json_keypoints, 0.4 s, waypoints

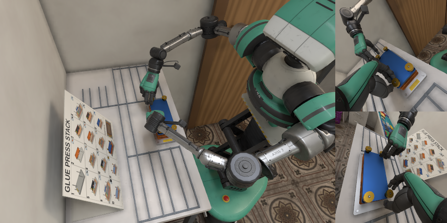R 484 -252 82, 0 2 -100, 57 82 2, 37, tips 15 21 125, 23 73 126, 6 73 125, -10 40 66, -22 39 60. L 492 -75 82, -1 -1 -100, 27 96 -1, 6, tips 6 -38 122, 24 -61 125, 6 -57 124, -10 -42 60, -22 -41 54. Base. Camera 654 490 948, -20 -59 -78, -97 25 6
{"right": {"points": [483.7, -254.9, 202.5, 467.8, -276.0, 82.0, 500.5, -228.9, 83.0], "thumb": [15.3, 20.8, 124.7], "index": [23.3, 72.9, 125.6], "middle": [5.9, 73.4, 125.1], "ring": [-9.8, 40.3, 66.0], "little": [-21.5, 39.0, 59.6]}, "left": {"points": [492.5, -73.4, 202.3, 495.4, -62.1, 82.2, 488.4, -87.0, 82.4], "thumb": [6.3, -37.9, 122.1], "index": [24.0, -61.2, 125.2], "middle": [6.1, -56.5, 124.4], "ring": [-9.8, -41.5, 59.8], "little": [-21.5, -40.5, 53.9]}, "base": [0.0, 0.0, 0.000]}

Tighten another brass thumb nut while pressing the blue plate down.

{"right": {"points": [482.7, -254.2, 203.1, 467.1, -275.2, 82.6, 499.4, -228.5, 83.7], "thumb": [15.4, 20.7, 124.7], "index": [23.3, 72.8, 125.6], "middle": [5.8, 73.3, 125.0], "ring": [-9.8, 40.4, 65.5], "little": [-21.7, 38.9, 59.3]}, "left": {"points": [490.3, -71.0, 201.8, 497.3, -43.1, 81.6, 481.5, -100.1, 82.0], "thumb": [16.4, -18.8, 124.3], "index": [24.0, -72.8, 125.2], "middle": [6.1, -73.1, 125.6], "ring": [-9.7, -40.7, 65.9], "little": [-21.0, -38.5, 58.5]}}
